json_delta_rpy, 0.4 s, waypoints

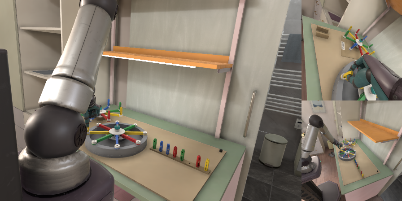R 464 331 104, 5 3 -100, 81 58 6, 0, tips 16 36 123, 19 56 125, 7 45 63, -10 43 56, -22 42 51. Base. Camera -179 -339 483, 86 45 -26, 48 -87 8

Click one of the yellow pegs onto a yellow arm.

{"arm": {"position": {"x": 3.5, "y": 3.3, "z": -0.9}, "rotation": {"roll": -0.2, "pitch": 0.2, "yaw": 0.1}, "thumb": {"thumb_x": 0.9, "thumb_y": 14.1, "thumb_z": -5.0}, "index": {"index_x": 0.3, "index_y": -15.4, "index_z": -6.5}, "middle": {"middle_x": 0.0, "middle_y": 0.1, "middle_z": 0.0}, "ring": {"ring_x": -0.1, "ring_y": 0.2, "ring_z": -0.1}, "little": {"little_x": 0.4, "little_y": 0.0, "little_z": -0.1}}}
